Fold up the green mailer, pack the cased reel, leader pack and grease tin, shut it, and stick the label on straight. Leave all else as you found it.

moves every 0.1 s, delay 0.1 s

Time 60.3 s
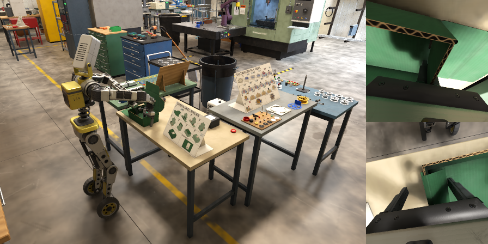C528 R421769745484598487434499575100e420680690 L391770799526594522436500577003e320691823

hold
hold
hold
R498501504500500500460
R495502507500500500460
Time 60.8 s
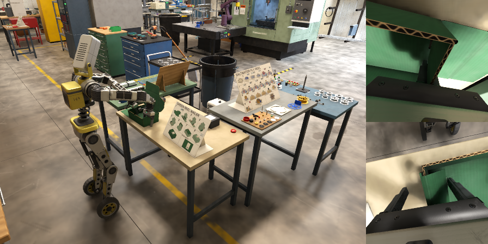C528 R421769745485598487434500575100e420680690 L391770799526594522436500577003e320691823

R496502506499500500460
R500501501499500500460
R501501499500500500460
R502501497499501499469
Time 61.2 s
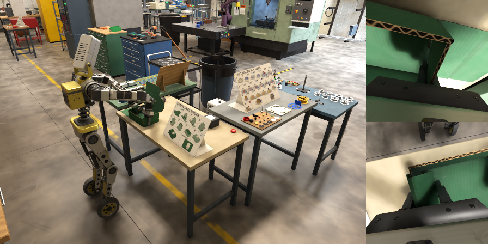C528 R419770747484598487433499575031e420680692 L391770799525594522436500577003e321691822

hold
hold
hold
hold
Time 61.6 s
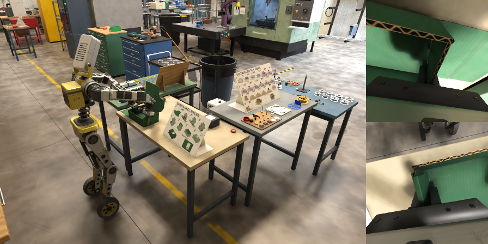C528 R419770746484598487434500575014e420680692 L391770799525594521436500577003e320691823

hold
hold
hold
R499500502500499500500
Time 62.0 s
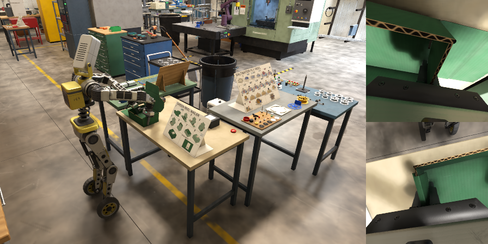C528 R419770746484598487434500575010e420680692 L391770799525594521436500577003e320691823

R499501502500499500497
R499506502
R498511501
R499516501
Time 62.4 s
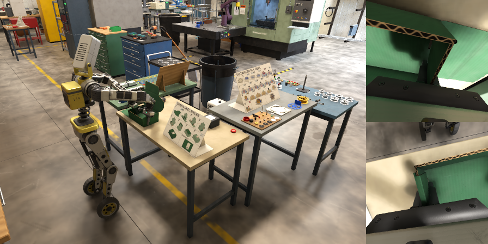C528 R420770746485598486434500575009e420680692 L391770799525594521436500577003e320691823

R498519501500500500507
R498519501
R496515499
R496507499
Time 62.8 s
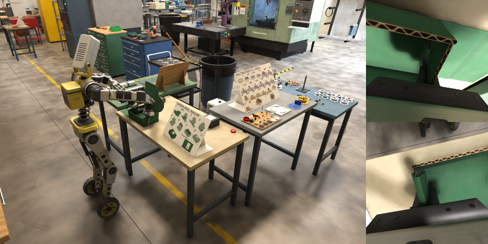C528 R420771747488599489434500575009e420681692 L391770799525594521436500577003e320691822

R495500498e500499506
R495499499
hold
R497501500
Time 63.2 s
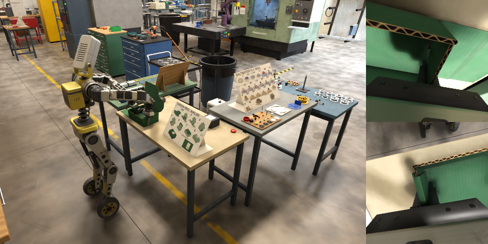C528 R420771747487598488434500575009e420680692 L391770799525594521436500577003e320691823

hold
R498501500498499503490 L501502500501500499511
hold
hold
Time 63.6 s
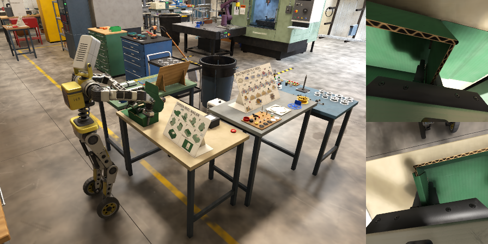C528 R420771747486598488434500575009e420680692 L391770799525594521436500577014e320691823

hold
hold
hold
L499500500
L497493498
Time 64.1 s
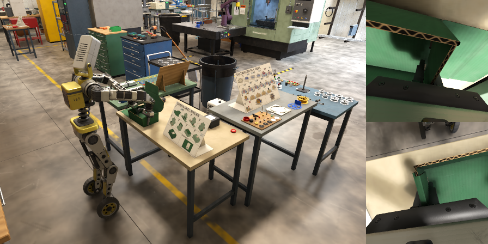C528 R420771747486598488434500575009e420680692 L391770799526594521436500577014e320691823

L494483496
L492471494
L490465493e495481509
L489463492e496479508
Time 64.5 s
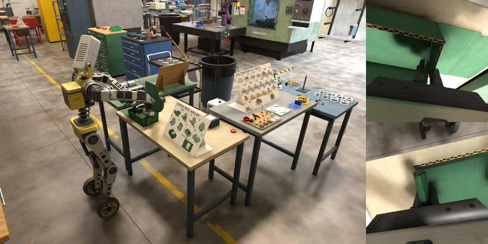C528 R420770747486598487434500575009e420680692 L389763798526594522436500577014e319688825

R501502500 L487464493501500499500e494481508
R514502499499498501500 L483468494503499496500e490485509
R527502498499497501500 L478474498506498494500
R534502498499498502500 L474489504509498491500
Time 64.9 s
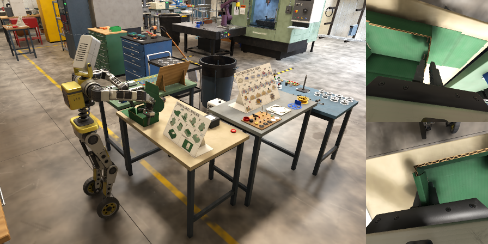C528 R422770747486598487433500574009e420680692 L383748794529593524436500577014e315680829

R535502498499498501500 L471503508511497488500
R535502497499497501500 L469512511512497486500
R532499497499497501500 L470514511513497486500
R519485498 L471517512512497487500e483518502
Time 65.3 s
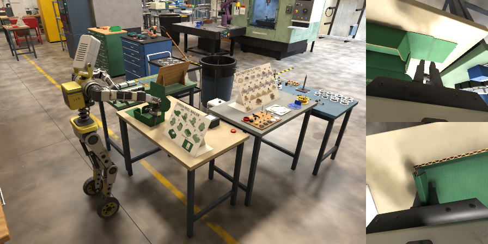C528 R437770747486598486430500571009e418683696 L371747797542582539433500574014e307682832

R507469500 L473519513511497487500
R502460501 L476524514510497489500
R500463500e506477492 L480531514508498492500
R500478500 L489538515504499495500
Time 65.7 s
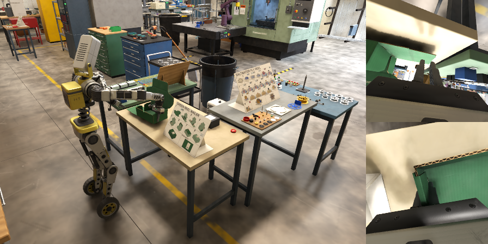C528 R442760746486598485429501570009e420678695 L359755802553566553429500571014e300691832

L495539515e484519496
L498525509e488514497
hold
hold
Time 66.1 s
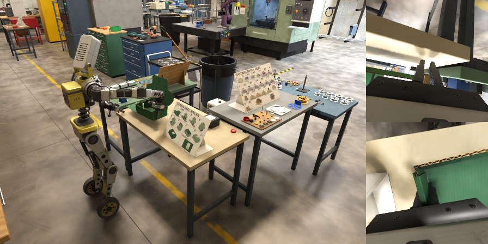C528 R442754746486598485429501570009e420674694 L356769808555561556429500570014e294699830

hold
L512501511
L523501522
L527501527e506489503
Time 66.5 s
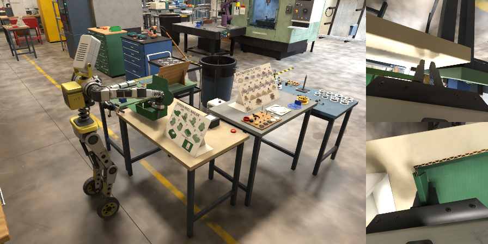C528 R442754746486598485429500570009e420674694 L357769809556561556429500570014e294698831

R500502501 L525499524e507489503
R500515500 L521488510500501500500e509489502
R500530500 L515476496
R500538500 L513470487
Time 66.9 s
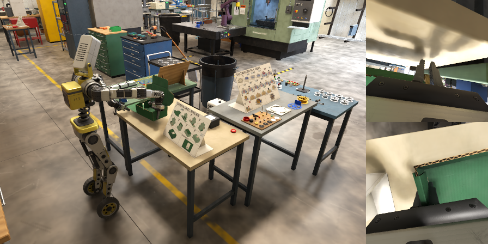C528 R442757746486598485429500570009e420676694 L368768818556561556429500570014e297694832

R500537500 L514470485
R500524500500499499500 L516472483500500501500
L518473482499500502500e522489496
L521476480496500504500e525486495
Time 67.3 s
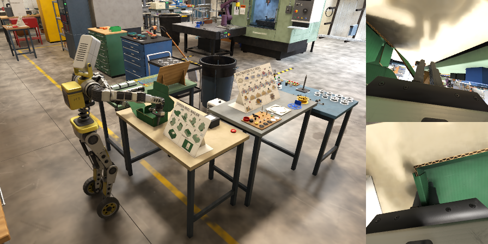C528 R442770746485598487429499571009e417685698 L374755812556562556429500571014e301690832

L523478479492499507500
L522481478489500510500
L521483478488501512500
L519487479487502512500
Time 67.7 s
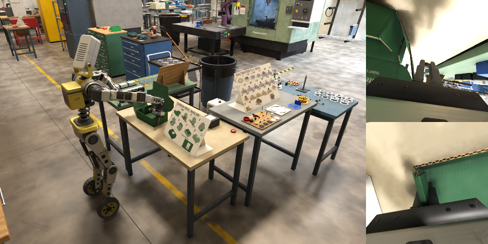C528 R442770746486598487429499571009e417685698 L383746803549572549429500570014e311685829

L517490481486502511500
L515492484485502510500
L514493485484502509500
L511493487484501509500e507493497
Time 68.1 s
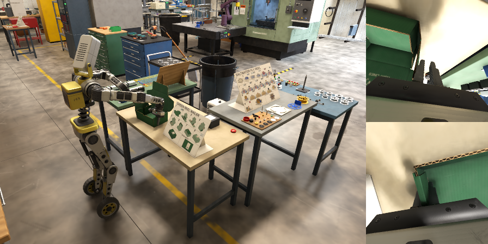C528 R442771746486598487429500570009e417685698 L390741795537587531431504572014e318681827

L508492489485501510500
L506492491485502510500
L504493493486502509500
L502496495491501505500
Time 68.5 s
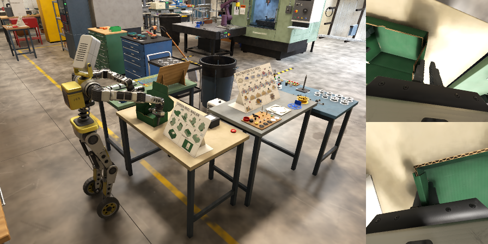C528 R442771746486598487429500570009e417685698 L394737791525596509431511572014e321679826

L501499498
hold
hold
hold
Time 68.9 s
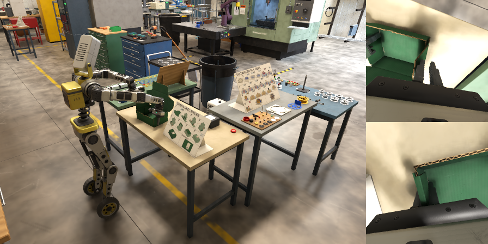C528 R442771746486598486428500570009e417684698 L395736789521598501432514572014e321679825

L500502499499499503540
L499503497498499507540
L499504496498500508540
L499504495498500508540
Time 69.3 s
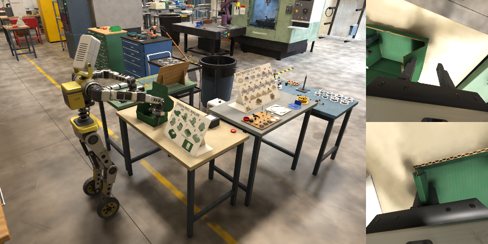C528 R442771746486598486428500570009e417684698 L394737789515599500430510571061e323679824

L499504495498499508540
L500505494497499507500
L504514493498500506500
L508523491499501506500
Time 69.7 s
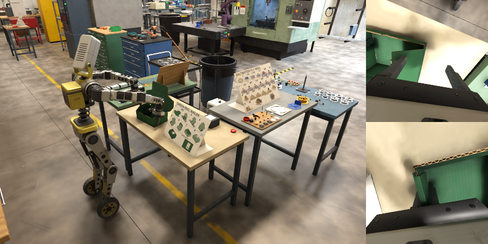C528 R442771746487598486428500569009e418684697 L394739787504600497428505570100e327680821

L510528490499501507500
L509532492499500507500
L507541498497500506500
L504549503495500506500e509522480
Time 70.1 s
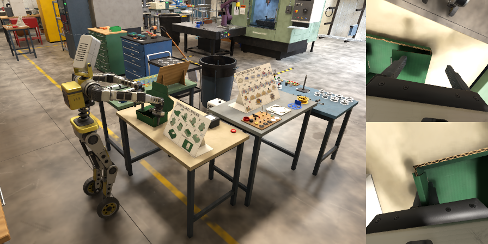C528 R442771746487598486428500569009e417684698 L398751783495600494429500570100e334685813

L498548511494500507500e505521483
L493538514494500507500e502518487
L494522511
hold
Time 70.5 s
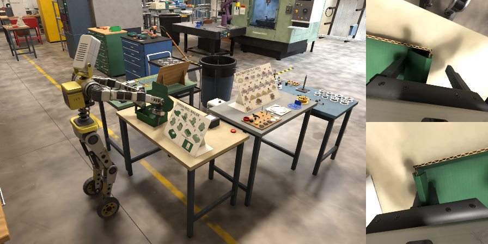C528 R442771746487598486428500570009e417684698 L397769787486598485429500570101e336694806

L500501501
hold
hold
L504501497500500500460
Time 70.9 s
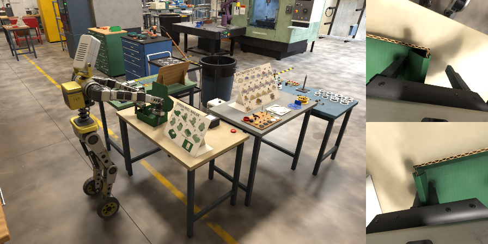C528 R442771746487598486429500570009e417684698 L396769788486598485429500570101e336695806

L507502493500500500460
L505502494500500501460
L502501498500500501460
L500500501500500500460
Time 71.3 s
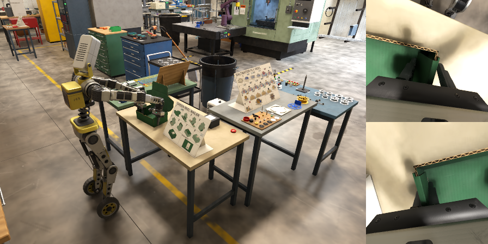C528 R442771746487598486429500570009e417684698 L398770786485598485429500570040e338695803

L500500501500500500475
hold
hold
L500505500500500500497
L501510500
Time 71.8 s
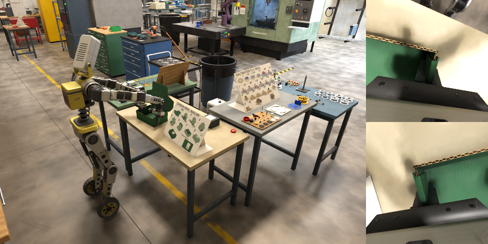C528 R442771746487598486429500570009e417684698 L398770786485598485429500570009e338695803

L500515500
L500520500500500500507
L500520500
L498516498
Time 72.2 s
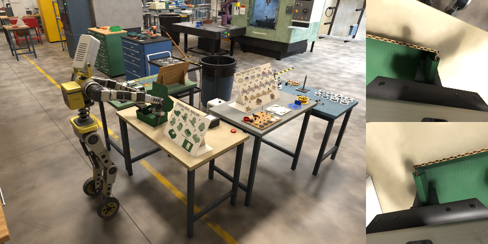C528 R442771746487598486429500570009e417685698 L399771786487598488429500570010e338696802

L497508498496499503507
L497500497
L497499497
L498500498
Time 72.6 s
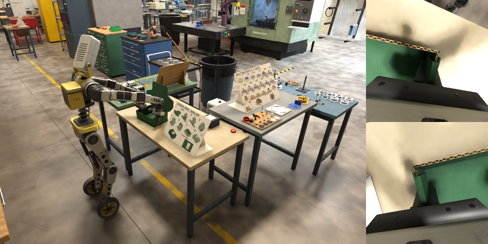C528 R442771746487598486429500570009e417685698 L399771787488598488429500570010e338696803

hold
hold
R484502501499504501500 L490501506499504501490
R469502503499508501500 L481501514499507501500
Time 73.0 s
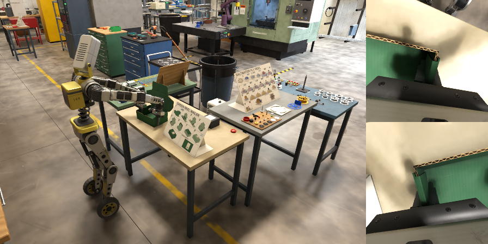C528 R442770746486598486429500570009e417684698 L399771786487598486429500570010e338696803

R461501505499509502500e504493495 L476501518499509502500
R462502505499509502500 L477501517499509502500e484496520
R461502505499509502500 L477501517499510502500
R463502504499509502500 L479501516499509502500
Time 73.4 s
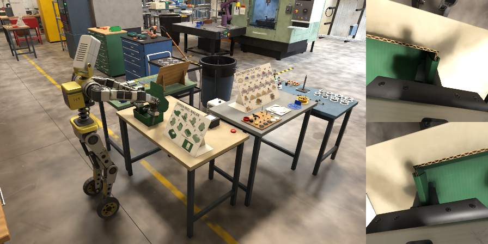C528 R428771748485598488438500578009e419681694 L390771793485598488438500578009e331695812

R476501503 L486501510499506502500
R490501500499502502500
hold
R499502499
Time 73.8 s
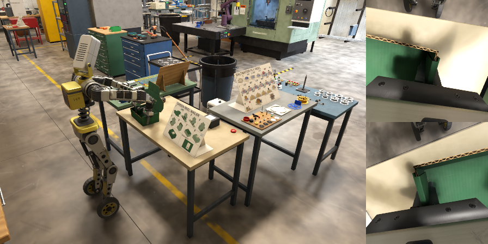C528 R418770749484598489445500583009e420680693 L384771797484598489445500583009e326695817

hold
R499502499499500501535 L499502499499500502540
L499502499499500502540
L499502500499500502540
L500502500499500501540
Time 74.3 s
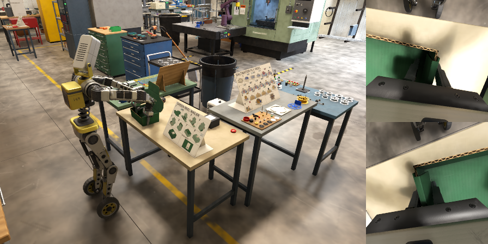C528 R418770749484598489445500584038e420680693 L384770797484598489445500583049e326695817

L500502500500500501540
L500502500500500501521
hold
hold
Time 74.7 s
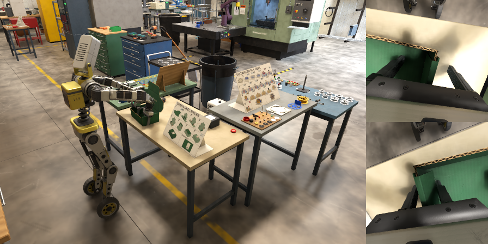C528 R418770749484598489445500584044e420680693 L384770797483598489445500584110e326695817

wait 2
R500498500 L501498500
R504478502 L505476503
R508454505 L509450507
R511440507 L506438513501498500500e498469513
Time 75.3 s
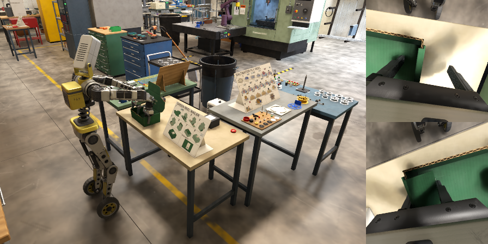C528 R420764750483598489445500584044e420679693 L386764798483598489445500584110e326693817

R510440506 L497444519502497499500e489469518
R506440504 L480463531504493498500e473477526
R502444502 L463482541506490497500e454486532
R500464501 L454492547507489496500e445491531
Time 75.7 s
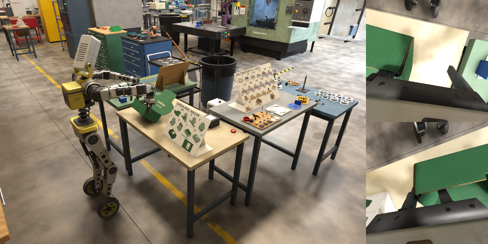C528 R423739752483598489445500583044e421666690 L381744808486599492439498579110e321681825

R501487498 L452494551508489496500e443491526
L453494551508488497500
L454493548508488496500
L454493548508488496500
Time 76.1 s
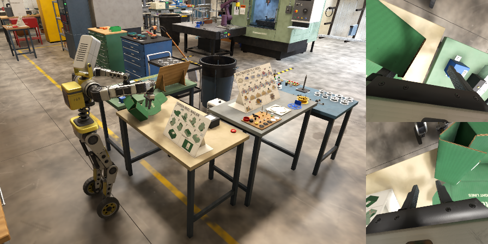C528 R423733752483598489445500584044e421662689 L361741828492600501427494568110e297677836

L454493548507489496500
L454493548507489496500
L454493548508489496500e450491496
L453493548508488497500e453490493
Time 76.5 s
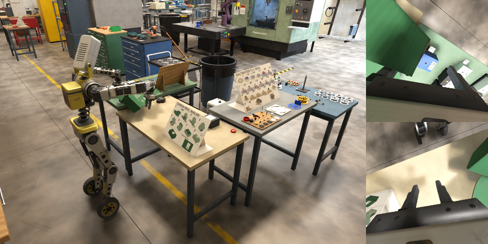C528 R423733752483598488445500583044e421662689 L341738848498599511416492554110e273675838

L454492548508488497500
L454493549508488496500
L454493548508489496500
L453493548508489496500
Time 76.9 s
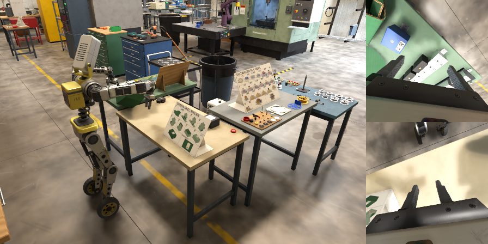C528 R423733752483598488445500583044e421662689 L321734869501597523408492537110e255671833

L454492548508489496500
L454492548508489496500
L454492548508488496500
L453492548508488496500
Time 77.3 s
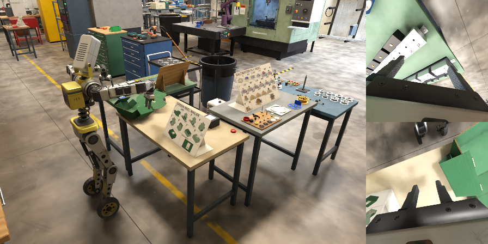C528 R423733752483598488445500583044e421662689 L300731889502594534402494521110e243670828

L453493548508489496500
L454493548508489496500
L457493545507489496500
L473495529505493498500
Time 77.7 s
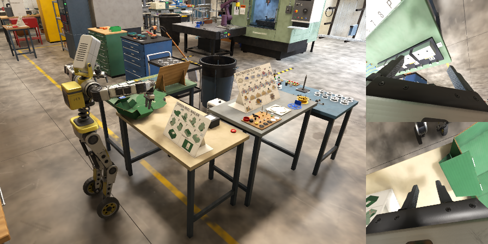C528 R423733752483598488445500583044e421662689 L280728909500590544400499503110e239669826

hold
hold
L502500499500500500500
hold
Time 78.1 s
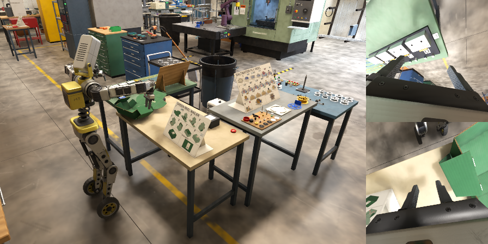C528 R423733752483598488445500583044e421662689 L275727914499588547400500499110e240669826

hold
B500500498
L500500500 B501500490
B502500478
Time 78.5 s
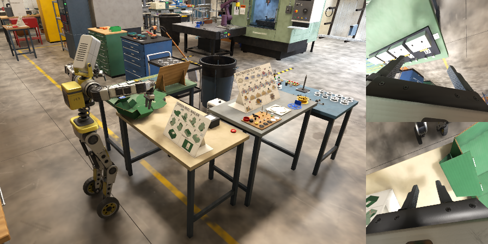C528 R423733752483598488445500584044e421662689 L276727914500588547400500500110e240669826

L502500500 B504500466
R501501499 B505500456
L502500500 B506500447
R500500499 B507499439
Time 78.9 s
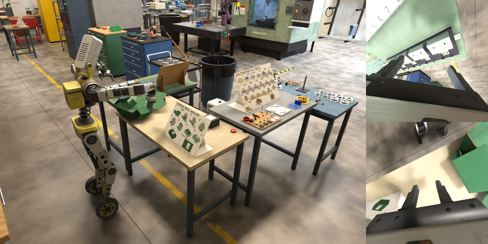C528 R428733740482598490455500589044e420662679 L300727917505588547401500511110e252669832

R500500499 B507499432
L501500500 B508499426
B508500422
B509500420
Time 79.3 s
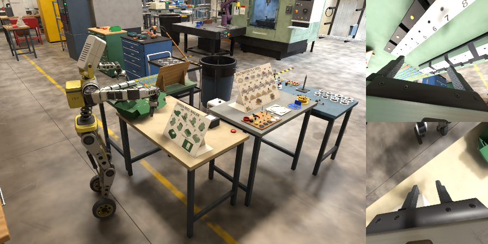C528 R434733715480598494474500597044e414662658 L345727915514588545405500531110e280669842

R500500500 B509500420
B509499422
B508499425
B507499429
